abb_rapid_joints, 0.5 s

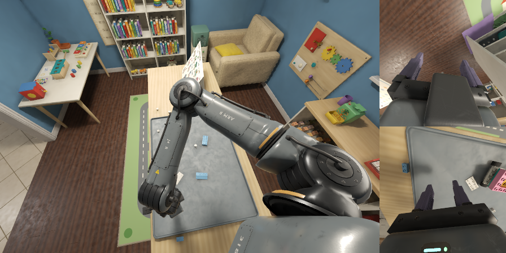R joints 86 14 -116 122 -69 -17 -48, 281 -54 129, 1 0 -100, 90 -43 1, 48. L joints -12 109 -51 105 -25 5 101, 207 611 97, 0 0 -100, 0 -100 0, 94. Torso joints 563. Base. Head -55 58. Camera 200 -57 832, 31 -44 -85, -82 -58 0
T_ROB_R: MoveAbsJ [86.0,14.0,-115.7,122.1,-69.2,-17.5,-48.4], vmax, fine, tool0;
T_ROB_R: g_MoveTo 47.6;
T_ROB_L: MoveAbsJ [-11.9,108.8,-50.8,105.0,-25.3,4.9,100.7], vmax, fine, tool0;
T_ROB_L: g_MoveTo 94.0;
Set_torso [563.1];
Set_base [0.0,0.0,0.0];
Set_head [-54.9,57.7];

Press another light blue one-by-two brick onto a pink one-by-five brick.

T_ROB_R: MoveAbsJ [81.0,-3.0,-120.6,116.2,-66.2,-21.1,-81.2], vmax, fine, tool0;
T_ROB_L: MoveAbsJ [-11.9,108.9,-50.9,105.1,-25.2,4.9,100.7], vmax, fine, tool0;
Set_base [-0.2,-0.1,0.0];
